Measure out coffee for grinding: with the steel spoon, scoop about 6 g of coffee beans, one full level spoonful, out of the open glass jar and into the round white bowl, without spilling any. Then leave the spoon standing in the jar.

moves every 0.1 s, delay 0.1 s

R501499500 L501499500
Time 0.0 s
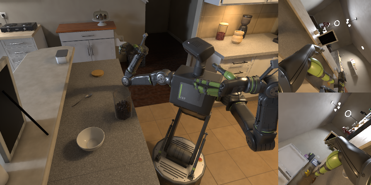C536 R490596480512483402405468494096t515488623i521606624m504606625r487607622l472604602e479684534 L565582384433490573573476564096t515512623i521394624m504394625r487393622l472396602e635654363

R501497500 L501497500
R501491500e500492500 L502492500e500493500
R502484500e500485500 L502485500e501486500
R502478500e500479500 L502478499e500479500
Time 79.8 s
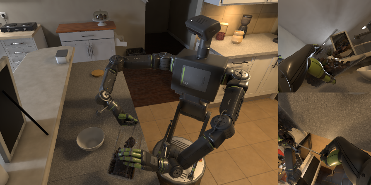C536 R495668402596505471493600497000t515536624i523548625m505547623r490543556l478541551e466624492 L486668350404524511526594520096t519514622i519389620m503391624r487391619l472397603e598647378

hold
Rt503530486m500490493
Rm501488492
hold
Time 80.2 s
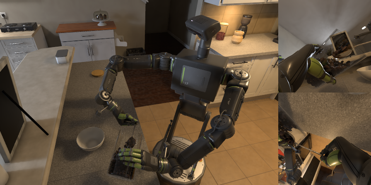C536 R495668402596505471493600497000t515536624i523548625m504547622r490543556l478541551e466624492 L486668350404524511526594520096t519514622i519389620m503391624r487391619l472397603e598647378

Rm500491495
hold
hold
Rm500490493
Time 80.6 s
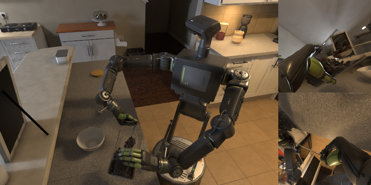C536 R495668402596505471493600497000t515536624i523548625m505547623r490543556l478541551e466624492 L486668350404524511526594520096t519514622i519389620m503391624r487391619l472397603e598647378

hold
hold
Rt502529486m499493496
hold
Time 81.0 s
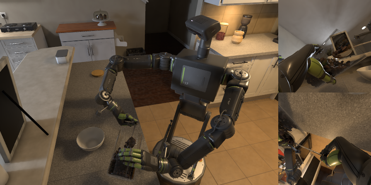C536 R495668402596505471493600497000t515536624i523548625m506547622r490543556l478541551e466624492 L486668350404524511526594520096t519514622i519389620m503391624r487391619l472397603e598647378

hold
Rt503529486m500490493
hold
hold
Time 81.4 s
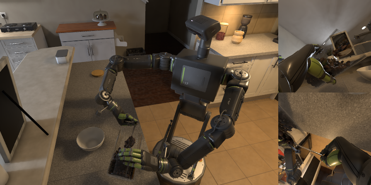C536 R495668402596505471493600497000t515537624i523548625m505548623r490543556l478541551e466624492 L486668350404524511526594520096t519514622i519389620m503391624r487391619l472397603e598647378

Rm500491495
hold
hold
Ri494481490m501488492
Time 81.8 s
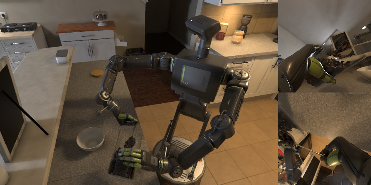C536 R495668402596505471493600497000t515537624i523548625m504547623r490543556l478541551e466624492 L486668350404524511526594520096t519514622i519389620m503391624r487391619l472397603e598647378

hold
hold
Rm500492495
hold
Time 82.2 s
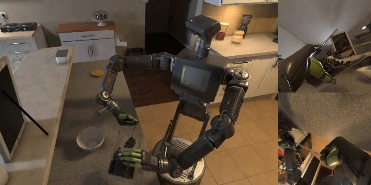C536 R495668402596505471493600497000t515537624i523548625m505547622r490543556l478541551e466624492 L486668350404524511526594520096t519514622i519389620m503391624r487391619l472397603e598647378

hold
Rt502529487m500490494
hold
hold
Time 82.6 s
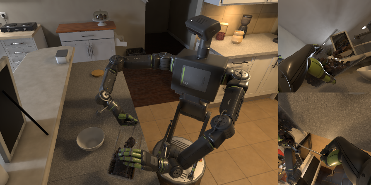C536 R495668402596505471493600497000t515537624i523548625m506547623r490543556l478541551e466624492 L486668350404524511526594520096t519514622i519389620m503391624r487391619l472397603e598647378

Rm499495498
Rt502530486m498497499
hold
Rm498493496
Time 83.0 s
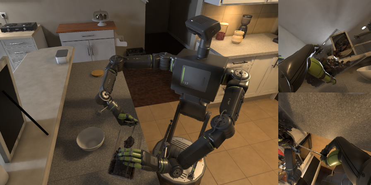C536 R495668402596505471493600497000t515537624i523548625m507548624r490543556l478541551e466624492 L486668350404524511526594520096t519514622i519389620m503391624r487391619l472397603e598647378

Rt503528487m499490494
Rm499488493
hold
Rm498491495
